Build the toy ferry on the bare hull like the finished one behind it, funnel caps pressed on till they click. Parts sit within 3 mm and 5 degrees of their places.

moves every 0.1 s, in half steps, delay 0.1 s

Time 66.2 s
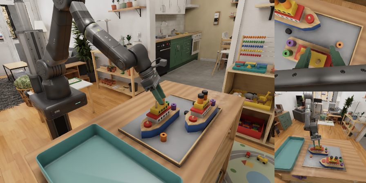C524 R523584403546588487467503405045e430473433

hold
hold
hold
hold
R501498502
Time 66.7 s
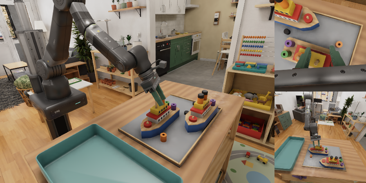C524 R523584403546588487467503406045e430473433

R507496503501500497500
R512496504501500494500
R518494505502500492500
R526492507502500489500
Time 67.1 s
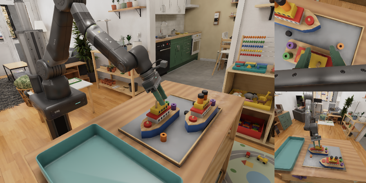C524 R526584404549586488467505406045e431474433

R529490505500500486500
R533488503499502484500
R535488499501504483500
R536488493500506481500
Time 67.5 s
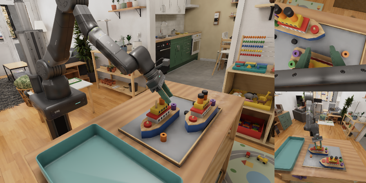C524 R534582404558580487467509406045e433476434

R534490486496510483500
R529492479495512484500
R522498472493516485500
R513506465494518490500
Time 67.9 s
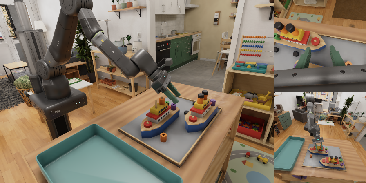C524 R541581400566572479459511409045e437479435

R503512460491522494500e523518509
R488520455492524498500e525518513
R476526456493524504500e523516509
R471522452493524507500
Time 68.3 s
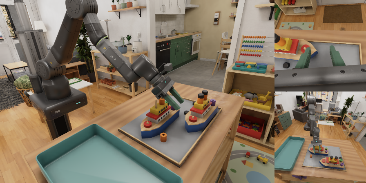C524 R539585390562570464445506417045e442482436

R468518449492522510500
R469508451493520512500
R470502457496516512500
R468504466499512513500
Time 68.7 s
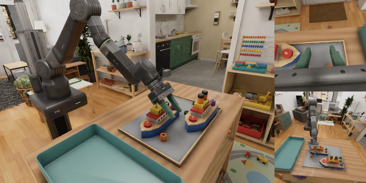C524 R533588380550573453433498426045e444484438

R467508474501510513500
R469514484507508515500
R471516495509506513500
R472520504511504514500
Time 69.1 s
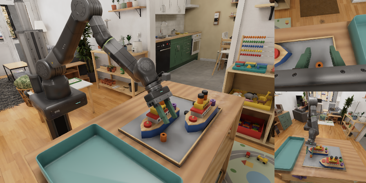C524 R526592376539580454429494430045e445485439

R474520512513502513500
R479522518514500510500
R482520524514498510500
R485518524513496509500
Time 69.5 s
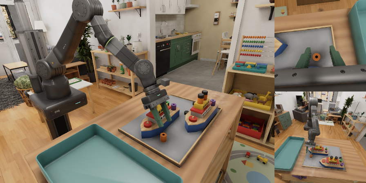C524 R522597379532587463430495429045e446485440

R489514524513496506500
R492512521512496504500
R495508518509496504500
R495506515507498503500
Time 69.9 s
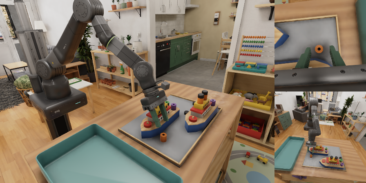C524 R520600384529591471432499426045e446485440

R496502509506498501500
R496500505
hold
hold
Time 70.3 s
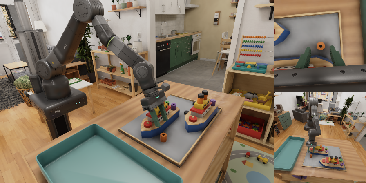C524 R520600385529592474433500426045e446485440

hold
R501510497
R504526495
R506540494
R506548491
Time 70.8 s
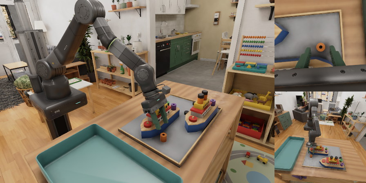C524 R521606385529592474433500426045e449489439

R506546491
R504540495
R502528496
R502520496
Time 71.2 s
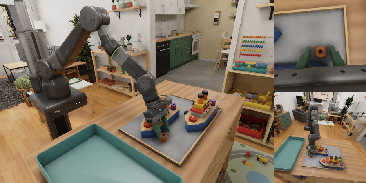C524 R523615383529592474433500426045e453496436

hold
R498502501
R498498501500500500460
R498498501500500500460
R497498499500500500460
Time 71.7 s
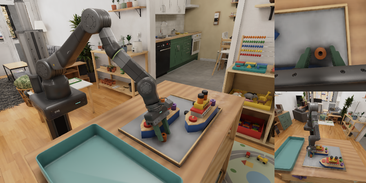C524 R523617383529592474433500426045e454497436

hold
hold
R498498501499500498471
R498494501
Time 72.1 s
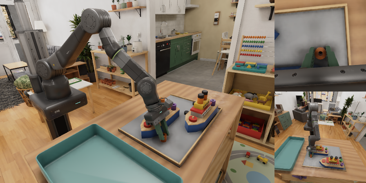C524 R523617383529592474433500426027e454497436

R498482501500500500500
R498466501
R498446501
R497428502
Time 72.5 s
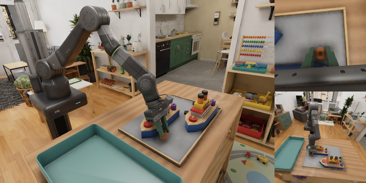C524 R523610383529592474433500426027e451492437

R495418508
R494416516
R492418531
R488422548
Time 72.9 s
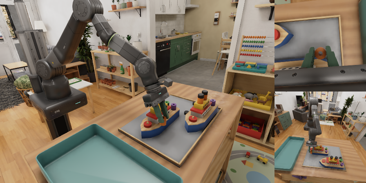C524 R522592387529592474433500426027e443481442

R486428564
R484434572
R483444573
R484458567
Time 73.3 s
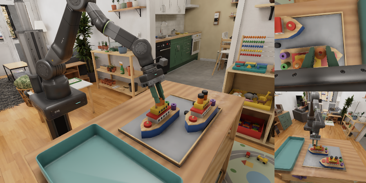C524 R519577402529592473433500426027e435471452

R489486545
R494512520
hold
hold
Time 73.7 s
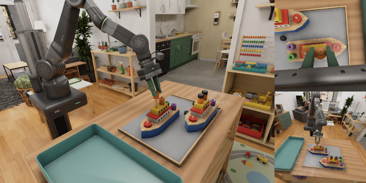C524 R518577408529592474433500426027e434469455

R496498500
hold
hold
R499504498
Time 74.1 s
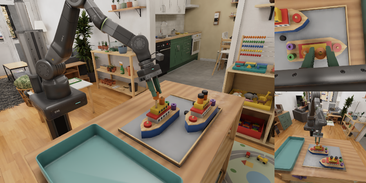C524 R518577408529592474433500426027e433469455

R499510498
R497512499
R497512499
R497516499
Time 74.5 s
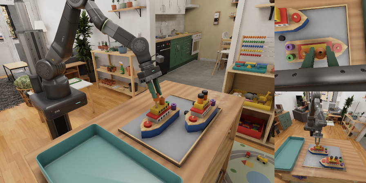C524 R518580408529592474433500426027e435470455

R496522500
R497532502
R498536501
R497530499
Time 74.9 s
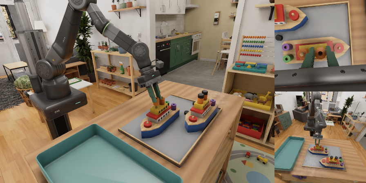C524 R518587408529592474433500426027e438473454

R497520499
hold
hold
R497500499500500500512
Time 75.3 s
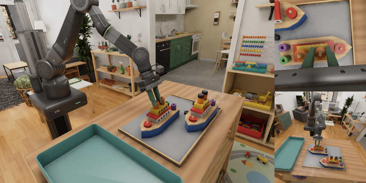C524 R518590408529592474433500426027e439474454

hold
hold
hold
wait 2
R498494501
